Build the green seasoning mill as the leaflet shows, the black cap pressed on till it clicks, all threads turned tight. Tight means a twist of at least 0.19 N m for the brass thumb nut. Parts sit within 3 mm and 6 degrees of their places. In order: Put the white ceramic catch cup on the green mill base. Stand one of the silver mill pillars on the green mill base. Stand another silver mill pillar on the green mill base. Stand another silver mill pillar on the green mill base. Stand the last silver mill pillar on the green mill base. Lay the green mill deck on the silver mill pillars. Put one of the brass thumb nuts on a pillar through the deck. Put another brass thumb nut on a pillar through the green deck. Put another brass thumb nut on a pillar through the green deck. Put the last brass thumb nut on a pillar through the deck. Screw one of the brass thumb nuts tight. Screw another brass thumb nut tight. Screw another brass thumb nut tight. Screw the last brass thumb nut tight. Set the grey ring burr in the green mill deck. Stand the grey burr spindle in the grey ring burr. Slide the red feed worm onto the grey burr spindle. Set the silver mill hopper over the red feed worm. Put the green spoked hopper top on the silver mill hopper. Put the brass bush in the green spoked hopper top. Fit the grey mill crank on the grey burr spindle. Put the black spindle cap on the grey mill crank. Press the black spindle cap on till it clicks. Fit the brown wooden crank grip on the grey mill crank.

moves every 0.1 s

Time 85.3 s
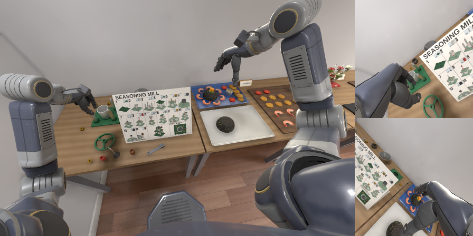C551 R549562359500600500458500591096t515488623i521606624m504606625r487607622l472604602e606563302 L406591338498600501516501401012t515472624i515434626m506457574r490460566l479461560e398599263

R500478498e499479501 L500478499e500479501
R500480498e500480500 L500480499e501480500
R500480498e500480500 L500480499e501480500
R500479499e499480501 L500479499e500480500
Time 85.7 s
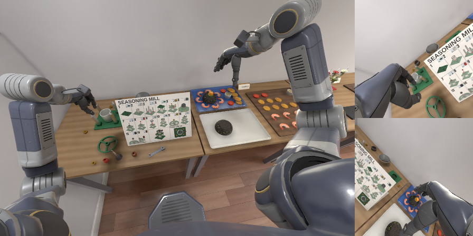C551 R549562359500600500458500591096t515488623i521606624m504606625r487607622l472604602e606564302 L406591338498600501516501401012t515472624i515434626m506457574r490460566l479461560e398599263

R500478499e499479501 L500479498e500479500
R500478499e500479501 L500479498e500479500
R500479498e500480500 L500479499e500480500
R500479498e500480501 L500479499e500479501
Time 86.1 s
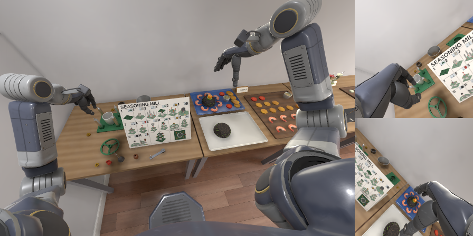C551 R549562359500600500458500591096t515488623i521606624m504606625r487607622l472604602e606563302 L406591338498600501516501401012t515472624i515434626m506457574r490460566l479461560e398599263

R500480499e499480501 L500480499e500480500
R500480499e499480501 L500479499e500480500
R500479498e499480501 L500479498e500479501
R500480498e500480500 L500480498e501481500
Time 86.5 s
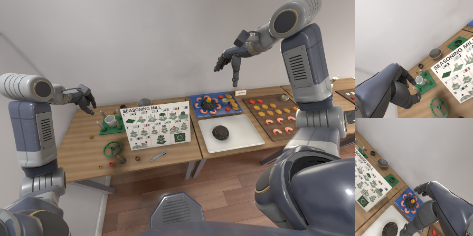C551 R549562359500600500458500591096t515488623i521606624m504606625r487607622l472604602e606564302 L406591338498600501516501401012t515472624i515434626m506457574r490460566l479461560e398599263

R500482499e500482499 L500483499e502482498
R500487499e500486499 L500487499e502485497
R500493498 L500492499e500491498
Le500498500
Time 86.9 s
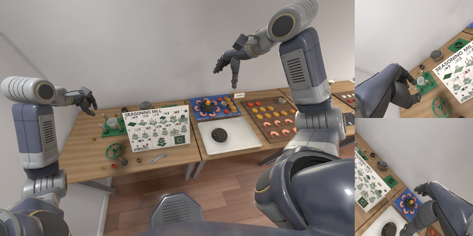C551 R549564359500600500458500591096t515488623i521606624m504606625r487607622l472604602e606565302 L406593338498600501516501401012t515472624i515434626m506457574r490460566l479461560e399600262

hold
hold
L500499498
hold
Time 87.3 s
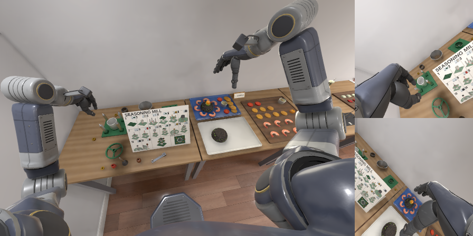C552 R549564359500600500458500591096t515488623i521606624m504606625r487607622l472604602e606565302 L406593338498600501516501401012t515472624i515434626m506457574r490460566l479461560e399600262

B501500501
B506502505
B514505511
B523508518
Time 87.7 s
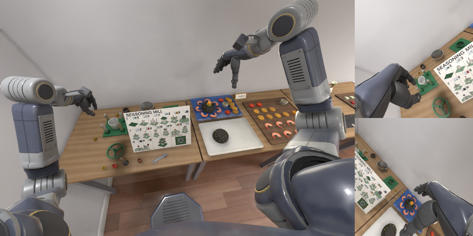C551 R549563360500600500458500591096t515488623i521606624m504606625r487607622l472604602e605565304 L405593339498600501516502401012t515472624i515434626m506457574r490460566l479461560e397600264

B530511524
B536514529
B541516533
B545517536
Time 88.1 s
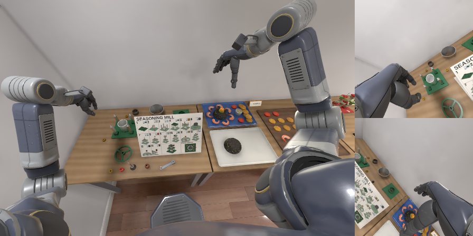C551 R548564360500600500458500591096t515488623i521606624m504606625r487607622l472604602e603565306 L405593338498600501516501401012t515472624i515434626m506457574r490460566l479461560e396600263

B548518539
B550519541
B551520542
R499499499 B551520542
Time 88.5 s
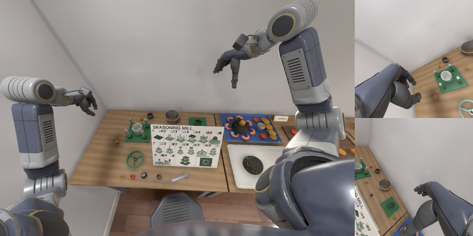C551 R549564359500600500458500591096t515488623i521606624m504606625r487607622l472604602e606565302 L406593338498600501516501401012t515472624i515434626m506457574r490460566l479461560e398600262

B549519541
B547518539
B543517535
B539515531
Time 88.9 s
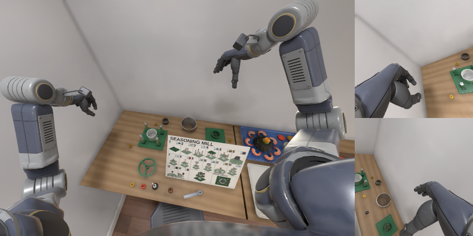C552 R549564359500600500458501591096t515488623i521606624m504606625r487607622l472604602e604565304 L406593338498600501516501401012t515472624i515434626m506457574r490460566l479461560e397600262

B533512527
B526510522
B519507516
B512504510
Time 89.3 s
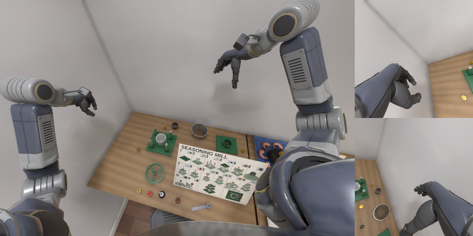C552 R549563359500600500458501591096t515488623i521606624m504606625r487607622l472604602e607565300 L406593337498600501516501401012t515472624i515434626m506457574r490460566l479461560e399600261

hold
hold
hold
hold
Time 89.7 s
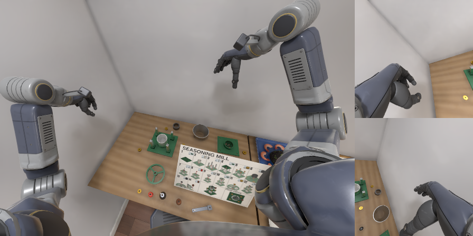C551 R549563359500600500458500591096t515488623i521606624m504606625r487607622l472604602e606565302 L406593337498600501516501401012t515472624i515434626m506457574r490460566l479461560e398600262

Ri501500500r500489501l500498501
Ri502500500m501500500r500458494l502476507
Rm502500500r502436467l506446496
Ri502500500m502500500r503448447l507438468
